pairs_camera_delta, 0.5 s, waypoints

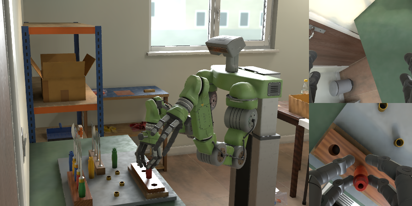R -33 266 1651, -15 99 0, -85 -13 52, 15, tips 18 -16 146, 18 15 146, -18 17 147, -18 -17 147. L 17 136 1311, -54 77 -34, 6 44 90, 126, tips 18 74 147, 18 -74 147, -18 -74 147, -18 74 147. Base. Camera 745, 1 -97 -22

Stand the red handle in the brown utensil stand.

R: position x=+0 y=+0 z=+0 grip=+25 thumb thumb_x=+0 thumb_y=-12 thumb_z=+0 index index_x=+0 index_y=+13 index_z=+0 middle middle_x=+0 middle_y=+2 middle_z=-4 ring ring_x=+0 ring_y=-1 ring_z=-4 | L: position x=+0 y=+0 z=+0 rotation rx=-0.1 ry=+0.0 rz=+0.0 | base forward=+0 left=+0 turn_left=+0.0
